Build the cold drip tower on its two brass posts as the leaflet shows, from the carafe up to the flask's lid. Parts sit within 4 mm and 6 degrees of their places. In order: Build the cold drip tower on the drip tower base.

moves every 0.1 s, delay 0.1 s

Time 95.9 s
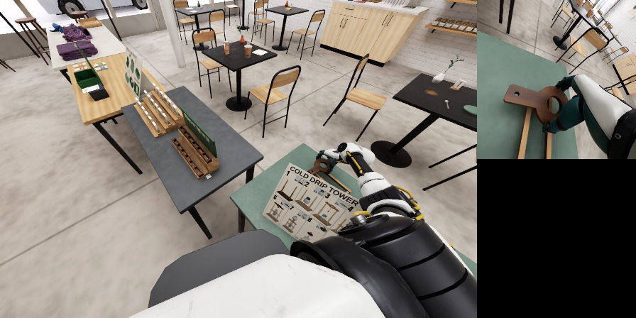C552 R618675379500600501478499598083t514498625i523596625m506597625r491540561l479539555e595598287

R495464540500518499500
R493464537500518499500
R491462534500518499500t503536499r500501498l500501499
R488461531500519500500
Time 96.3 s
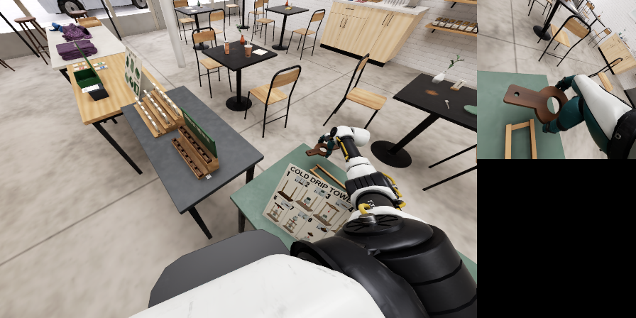C552 R618663393500600501500499600083t514498625i524596625m507597625r490540558l479540553e588597298

R485461527500519500500
R483461523500518499500r500502499l500501499
R482462518501517499500
R482465513501515499500
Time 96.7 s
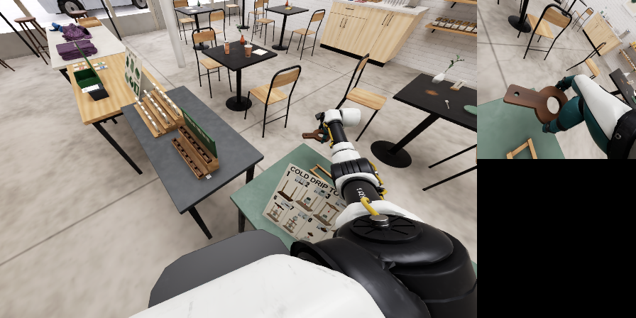C552 R613647407500600500528500596083t514498625i524596625m507597625r490541556l478541551e579594308

R484471507500512500500
R487478503500508500500
R492487500500504500500
hold
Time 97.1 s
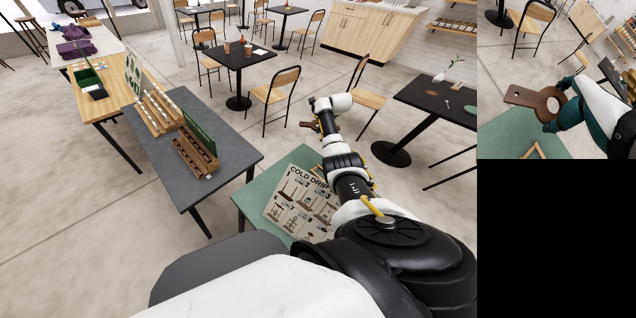C552 R607635412500600501545499589083t514498625i524596625m507597626r490543556l478542551e574593311

hold
R500498498500500500500
hold
Rt504536499 B499500500
B496499500
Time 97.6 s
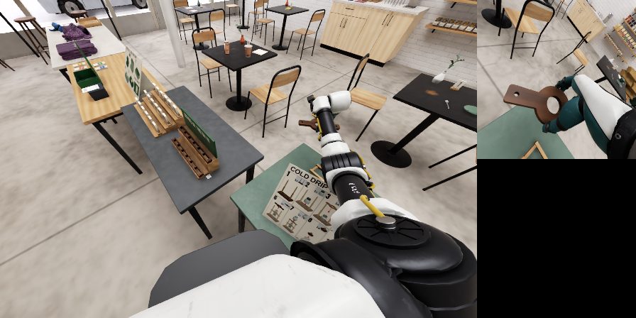C552 R606635412500600501546499589083t514498625i524596625m507597626r490543556l478542551e573593312

R499497498 B491498500
B486497500
B481496500
B476495500
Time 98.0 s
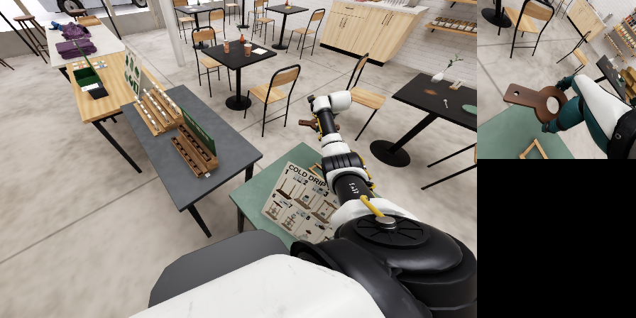C552 R607635411501600500546499589083t516498625i524596625m507597626r490543556l478542551e573593312

B472494501
B467493501
B463492501
B459492500
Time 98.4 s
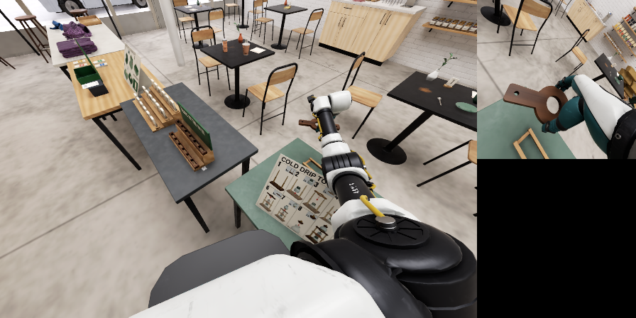C552 R607635411500600501546499589083t516498625i524596625m507597626r490543556l478542551e573593313

B455491500
B452490501
B448489501
B445488501
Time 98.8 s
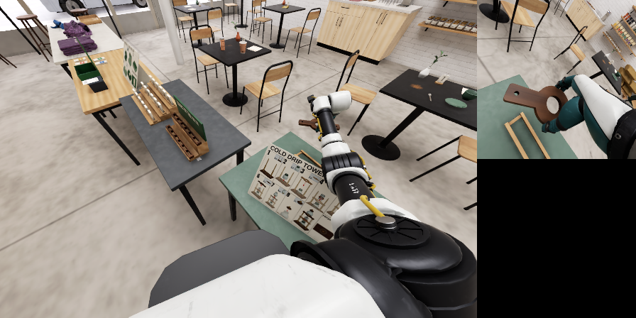C552 R606634412500600501546499589083t516498625i524596625m507597626r490543556l478542551e572593313

B441487501
B439487501
B437487501
Rt501536499 B435487501
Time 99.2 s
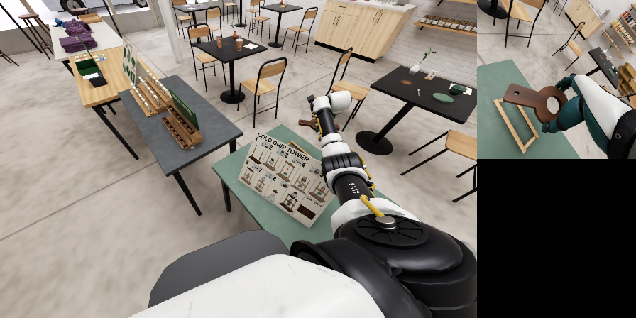C552 R606635412500600501546499589083t516498625i524596625m507597626r490543556l478542551e572593314

B433486501
B432486501
B431485501
B430485501
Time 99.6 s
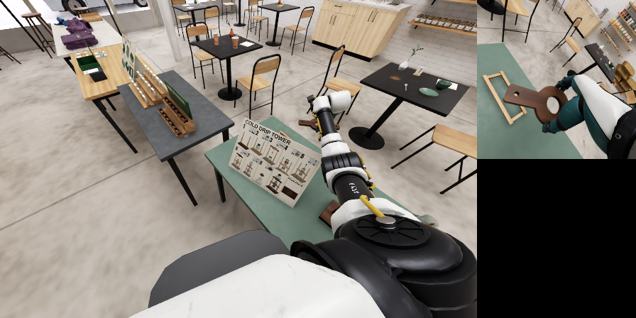C552 R606635412500600501546499589083t515498625i524596625m507597626r490543556l478542551e571593315

B429485501
B430485501
B430485500
B431486501
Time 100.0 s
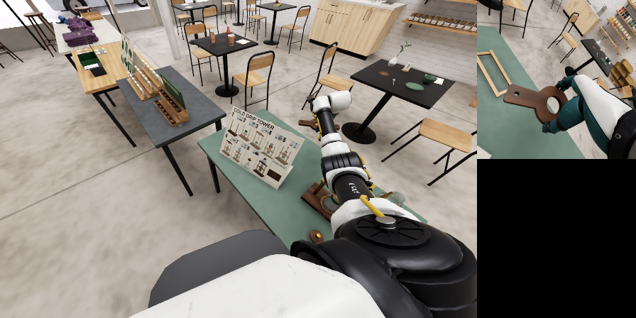C552 R606634412500600501546499589083t515498625i524596625m507597626r490543556l478542551e571593315

B432486501
B433486501
B435486501
R500497498 B438487501
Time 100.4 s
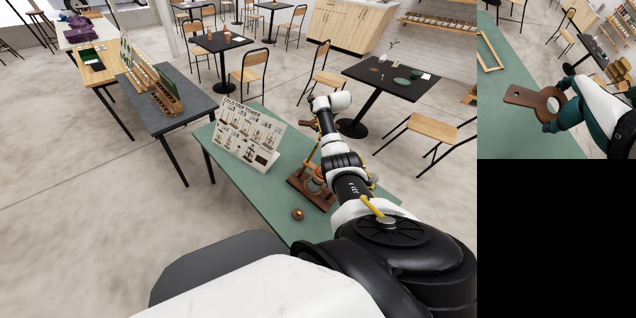C552 R606635412500600501546499589083t515498625i524596625m507597626r490543556l478542551e571593315

B439487501
B442488501
B445489501
B448489500
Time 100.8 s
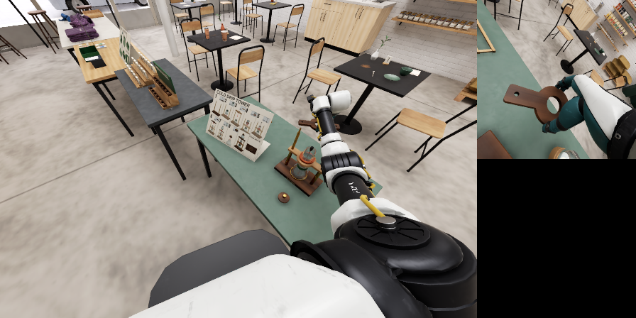C552 R606634412500600501546499589083t515498625i524596625m507597626r490543556l478542551e571593315

Rt503536499i498475500 B451490500
B456491501
B459491501
B464492501
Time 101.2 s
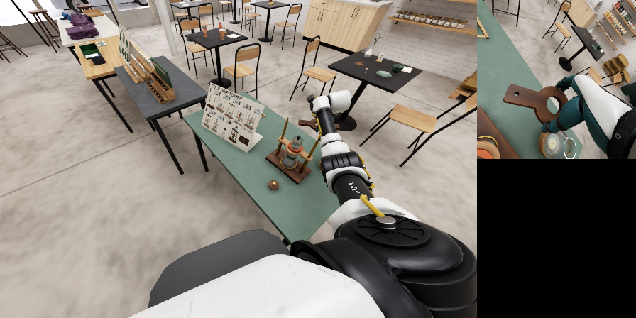C552 R606634412500600501546499589083t515498625i524596625m507596626r490543556l478542551e572593314

B468493500
B473495500
B477495500
B482496501
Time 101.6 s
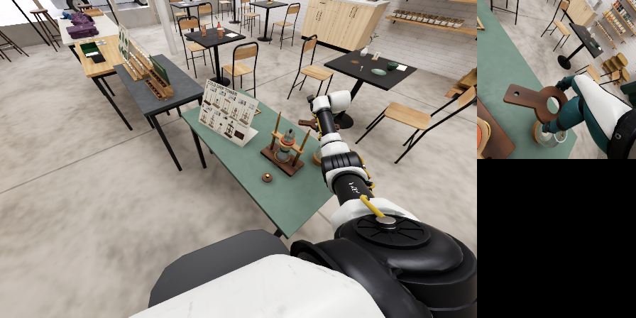C552 R606634412500600501546499589083t515498625i524596625m507596626r490543556l478542551e572593313

B487497500
B492499500
hold
hold
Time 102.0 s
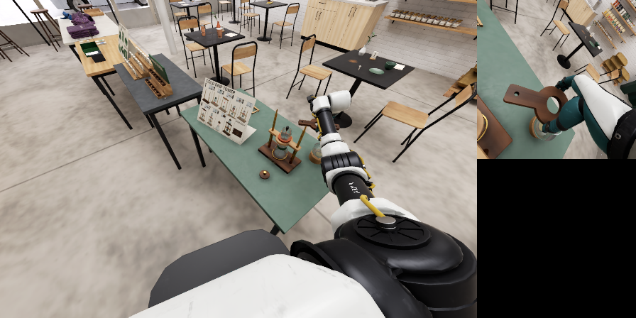C552 R606634412500600501546499589083t515498625i524596625m507596626r490543556l478542551e572593313

hold
hold
hold
hold
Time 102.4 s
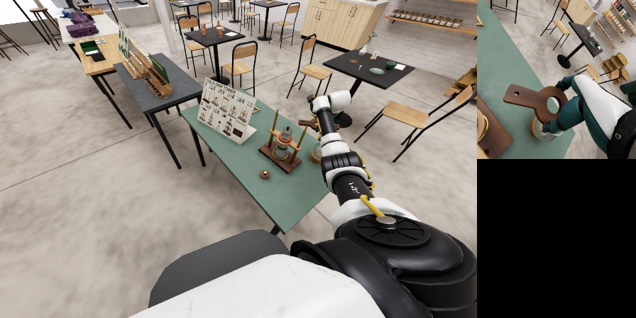C552 R606635412501600500546499589083t515498625i524596625m507596626r490543556l478542551e573593312

R492492497500504500500
R483486498500508500500
R472480498500512500500
R466476496500515500500
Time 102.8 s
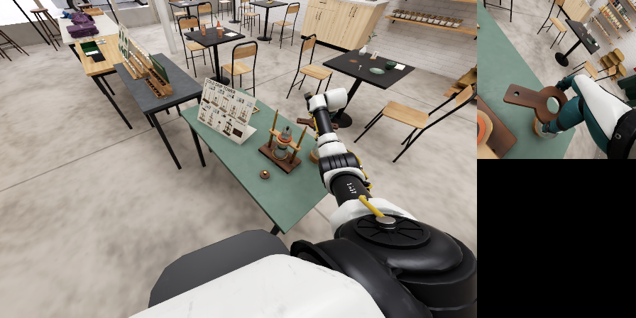C552 R603632412500600501550499586083t515498625i524596625m507596626r490543556l478542551e571594312

R461473493501516500500
R459472490500517500500
R460474488500517500500
R459474488500517500500
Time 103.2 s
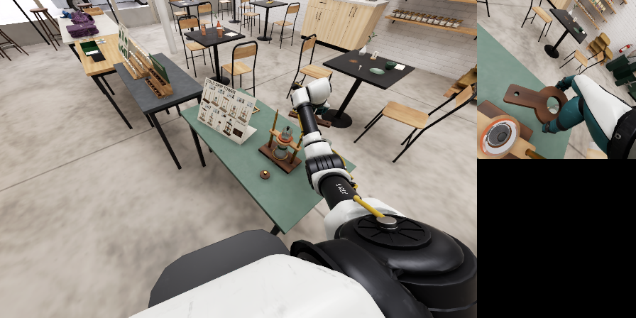C552 R587622409500600501570499571083t515498625i524596625m506596626r490543556l478542551e564597313

R461474488499517500500
R461471488499517500500
R465475489500515500500
R470482491500513500500
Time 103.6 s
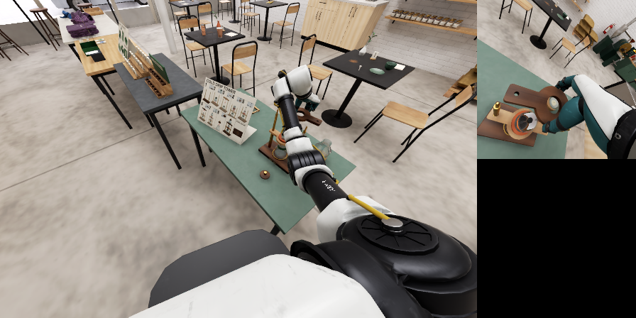C552 R572612405501600502585498553083t515498625i524596625m506596626r490543556l478542551e551597317

R479494493499509500500
R487504495499506500500
R494506497
hold
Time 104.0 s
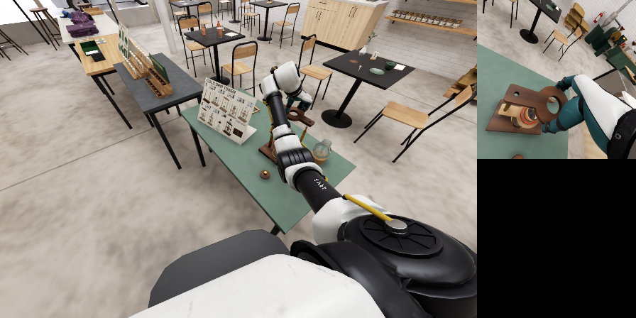C552 R565611403501600501590499543083t515498625i524596625m506596626r490543556l478542551e543595318

hold
hold
R499498498
R498501499
R499503499499500500500
